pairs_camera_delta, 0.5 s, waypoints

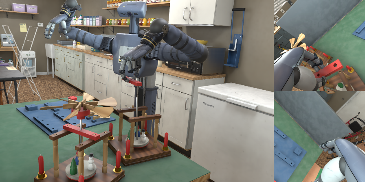R -463 -319 1392, -5 97 24, -66 15 -74, 96, tips 15 -12 123, 21 106 124, 4 106 125, -13 107 122, -28 104 102. L -25 -49 912, -6 97 24, 87 -7 48, 15, tips 15 -32 124, 24 -62 126, 7 -62 125, -10 -43 56, -22 -41 51. Base. Camera 466, 5 -97 -24

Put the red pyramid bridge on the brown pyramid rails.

R: position x=+0 y=+0 z=+0 | L: position x=+22 y=+44 z=-5 rotation rx=+0.0 ry=+1.0 rz=+0.0 grip=-15 thumb thumb_x=+1 thumb_y=-14 thumb_z=-5 index index_x=-1 index_y=+7 index_z=-2 middle middle_x=-1 middle_y=+6 middle_z=-3 ring ring_x=+0 ring_y=+1 ring_z=+0 little little_x=+0 little_y=+0 little_z=+0
